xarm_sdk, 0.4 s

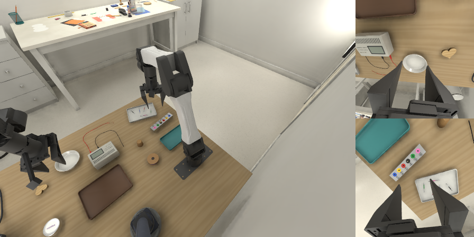R 375 -326 905, -15 12 -98, 43 90 5, 71. L 366 147 904, 14 -15 -98, 26 96 -11, 58. Camera -103 -52 1441, 48 -43 -77, -67 -74 0
right.set_servo_cartesian([375.2, -326.0, 904.9, 177.3, -10.6, 154.8])
right.set_gripper_position(805)
left.set_servo_cartesian([366.2, 146.9, 903.8, -173.8, 10.0, 165.7])
left.set_gripper_position(657)

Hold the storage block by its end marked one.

right.set_servo_cartesian([365.1, -344.4, 897.3, 176.7, -14.0, 139.7])
right.set_gripper_position(771)
left.set_servo_cartesian([356.4, 60.0, 902.3, -172.2, 19.0, 157.7])
left.set_gripper_position(578)
